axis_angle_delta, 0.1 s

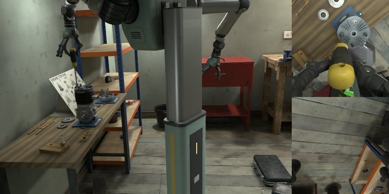R 95 -634 202, 26 5 -96, 62 76 21, 117, tips 0 -68 145, 23 67 147, 0 67 147, -23 67 147. L 560 125 442, 1 1 -100, -24 -97 -1, 25, tips 0 24 144, 23 -81 144, 0 -19 146, -23 -79 145. Base. Camera -784 1033 596, 64 -72 -27, -76 -65 -5

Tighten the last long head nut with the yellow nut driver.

right position: 0.0 0.0 0.0; gripper: 11.8; thumb: 0.0 -0.1 0.0; index: 0.0 -0.1 0.0; middle: 0.0 0.0 0.0; ring: 0.0 -0.1 0.0
left position: 0.1 -0.1 0.0; rotation: 0.00 0.00 -1.00 28.0; gripper: 1.1; thumb: 0.0 -2.6 -1.1; index: 0.0 0.0 0.0; middle: 0.0 3.8 -2.2; ring: 0.0 0.0 0.0
